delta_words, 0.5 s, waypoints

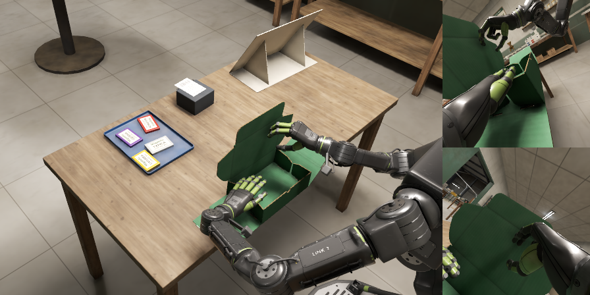R 225 937 1029, -74 58 34, -54 -81 23, 40, tips 15 19 124, 23 74 126, 7 75 126, -10 40 66, -22 39 60. L 152 1114 883, 39 85 37, -42 52 -75, 29, tips 54 -104 74, 27 -144 97, 4 -153 102, -17 -144 97, -39 -123 85. Base. Camera 1921, 3 69 72, 100 -5 0

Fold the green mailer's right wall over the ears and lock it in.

R left 40 down 7 away 41 tipaway 0 open 1t500500500i500500500m500500500r500500500l501500501 L right 4 down 10 near 3 tipnear 1 open 2t505502503i500501501r500500500l499501502 B500500500
